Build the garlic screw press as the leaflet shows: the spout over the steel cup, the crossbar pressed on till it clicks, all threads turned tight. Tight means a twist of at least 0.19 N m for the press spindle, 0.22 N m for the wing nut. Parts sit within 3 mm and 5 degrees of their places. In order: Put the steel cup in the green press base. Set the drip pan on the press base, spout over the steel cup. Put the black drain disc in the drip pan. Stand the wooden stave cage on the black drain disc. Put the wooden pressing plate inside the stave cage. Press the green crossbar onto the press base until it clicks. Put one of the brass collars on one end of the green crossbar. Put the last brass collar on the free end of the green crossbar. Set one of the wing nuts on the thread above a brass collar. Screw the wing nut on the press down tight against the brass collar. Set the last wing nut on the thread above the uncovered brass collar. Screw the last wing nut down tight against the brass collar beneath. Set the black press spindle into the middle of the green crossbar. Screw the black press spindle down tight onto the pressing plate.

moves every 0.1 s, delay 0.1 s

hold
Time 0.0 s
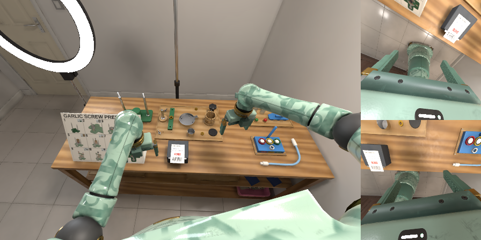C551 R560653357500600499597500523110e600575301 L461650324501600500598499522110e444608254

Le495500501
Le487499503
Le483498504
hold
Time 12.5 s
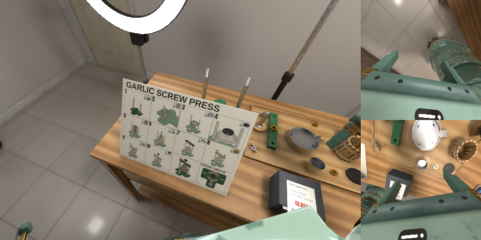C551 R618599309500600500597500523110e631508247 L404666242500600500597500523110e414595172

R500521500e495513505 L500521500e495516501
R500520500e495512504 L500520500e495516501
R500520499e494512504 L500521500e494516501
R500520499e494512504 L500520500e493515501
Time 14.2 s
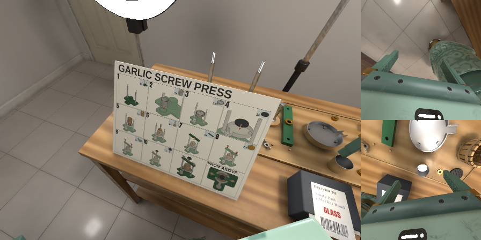C551 R620597303500600500597500523110e625497246 L405664235500600500597500523110e409589166

Re486480516
Re486481516
Re489487512
hold
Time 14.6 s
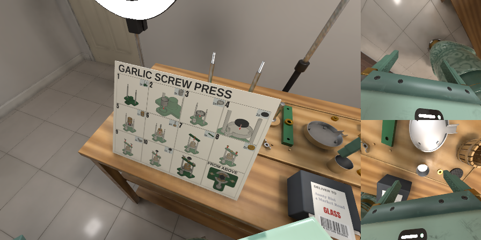C551 R620597303500600500597500523110e620490252 L405664235500600500597500523110e410589166

hold
hold
R503504497500500500460
R505511495500500500460
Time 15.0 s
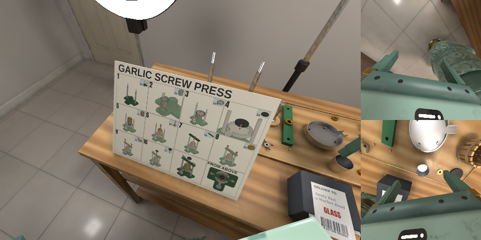C551 R620597302500600500597500523095e620490252 L406664235500600500597500523110e410589166

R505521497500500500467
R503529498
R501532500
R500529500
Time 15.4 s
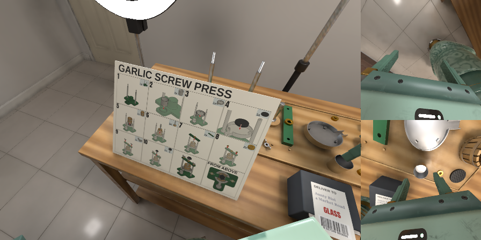C551 R621608301500600500597500523062e623496256 L405664235500600500597500523110e409589166

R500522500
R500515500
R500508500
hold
